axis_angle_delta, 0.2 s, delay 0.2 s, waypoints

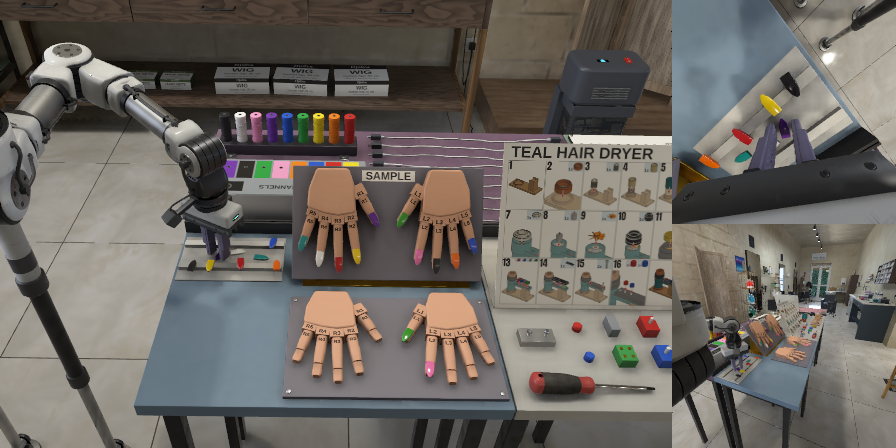R 526 174 882, 0 0 -100, -91 40 0, 22. Base. Camera 823 -661 1665, -6 77 -64, 100 9 2

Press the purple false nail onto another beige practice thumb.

position: 0.0 0.0 -0.4; rotation: 0.11 -0.05 0.99 0.5; gripper: 0.0
base: 0.0 0.0 0.0
